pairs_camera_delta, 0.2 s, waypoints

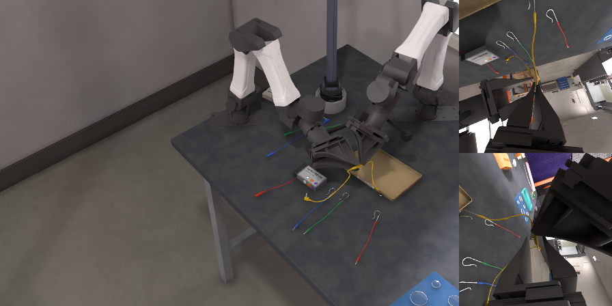R 338 30 1629, 40 72 -57, -10 -58 -81, 26. L 359 21 1624, -51 85 16, 27 34 -90, 4. Camera 1343, -9 -70 -70

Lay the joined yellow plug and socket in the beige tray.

R: position x=+1 y=-1 z=+1 rotation rx=+0.0 ry=-0.3 rz=-0.3 grip=+1 | L: grip=-4
